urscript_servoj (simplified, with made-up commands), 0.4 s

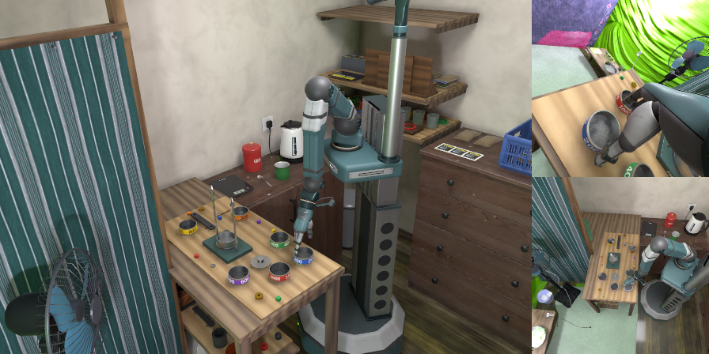R joints -48 45 134 -35 0, 334 329 88, 0 0 -100, 67 75 0, 72, tips 15 -12 123, 16 106 123, 6 44 74. Torso joints 792. Base. Camera 659 1692 1116, -13 -88 -46, -98 17 -5
servoj([-0.8411, 0.7819, 2.3302, -0.6184, 0.0002])
rq_move(65)
set_thumb([0.015, -0.012, 0.123])
set_index([0.016, 0.106, 0.123])
set_middle([0.006, 0.044, 0.074])
set_torso([0.792])
set_base([0.000, 0.000, 0.0000])

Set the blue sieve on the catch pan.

servoj([-0.8421, 0.8429, 2.3063, -0.6552, 0.0013])
set_middle([0.006, 0.043, 0.074])
set_base([0.000, 0.000, -0.0002])
